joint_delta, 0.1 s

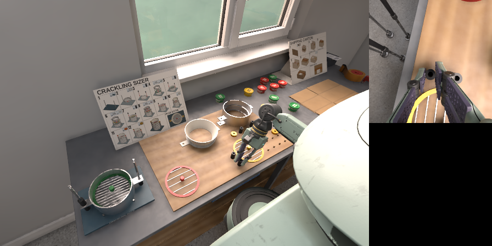R joints 108 90 -86 113 -63 95 -93, 491 -252 43, -8 42 -91, 98 19 0, 18. Torso joints 601. Base. Camera 180 211 736, 64 -35 -69, -48 -88 0

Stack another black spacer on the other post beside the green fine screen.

R500504506499506503502492 B500500500
